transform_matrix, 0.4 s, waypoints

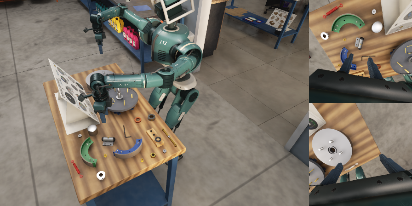R 385 -359 206, -1 0 -100, -33 -95 0, 110. L 603 305 197, 0 0 -100, -53 -85 0, 43. Base. Camera 768 1065 947, -38 -64 -67, -87 50 1
right matrix: 0.945 -0.327 -0.006 0.385 -0.327 -0.945 0.004 -0.359 -0.007 -0.002 -1.000 0.206; gripper: 0.110
left matrix: 0.846 -0.533 -0.003 0.603 -0.533 -0.846 -0.004 0.305 -0.001 0.005 -1.000 0.197; gripper: 0.043
base: 0.000 0.000 0.000

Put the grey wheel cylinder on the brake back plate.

right matrix: 0.945 -0.327 -0.006 0.384 -0.327 -0.945 0.004 -0.359 -0.007 -0.002 -1.000 0.206
left matrix: 0.842 -0.540 -0.003 0.607 -0.540 -0.842 -0.004 0.301 0.000 0.005 -1.000 0.039
